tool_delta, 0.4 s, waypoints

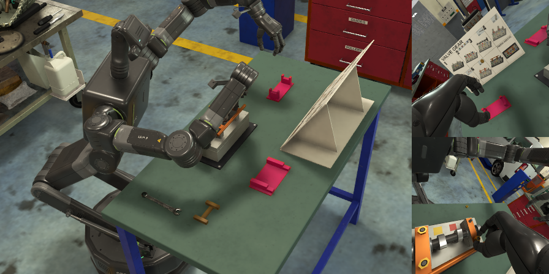R 22 1129 1426, 0 100 0, -17 0 99, 4, tips 15 34 125, 16 60 126, 7 44 74, -10 40 66, -21 39 59. L 165 1057 1664, 0 100 0, -82 0 58, 46, tips 14 -16 125, 24 -76 125, 6 -77 125, -10 -40 66, -21 -39 59. Camera 2119, -5 67 74, 100 7 0

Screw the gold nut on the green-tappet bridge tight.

R500500500500500542497t501514495i502489496m500500496r500500496l500500497 L500500500500500500501t500500499i500500500m500500500r500500499l500500500
